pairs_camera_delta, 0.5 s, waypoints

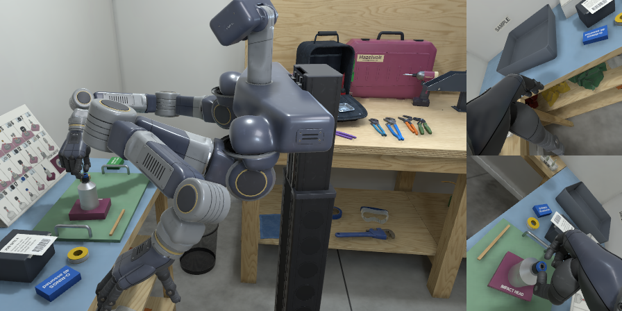R -464 63 1173, -1 91 42, 0 42 -91, 12, tips 17 28 106, 17 66 108, 6 44 74, -10 40 65, -21 39 59. L -163 256 675, 0 91 42, 100 -3 8, 96, tips 15 12 123, 21 -106 124, 4 -106 125, -13 -107 122, -28 -104 102. Base. Camera 699, 1 -91 -42

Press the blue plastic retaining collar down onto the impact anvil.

R: position x=+0 y=-2 z=-1 rotation rx=-0.4 ry=+0.2 rz=-0.4 grip=-7 thumb thumb_x=+0 thumb_y=+5 thumb_z=+0 index index_x=+0 index_y=-5 index_z=+0 middle middle_x=+0 middle_y=+0 middle_z=+0 ring ring_x=+0 ring_y=+0 ring_z=+1 little little_x=+1 little_y=+0 little_z=+0 | base forward=+0 left=+0 turn_left=+0.0
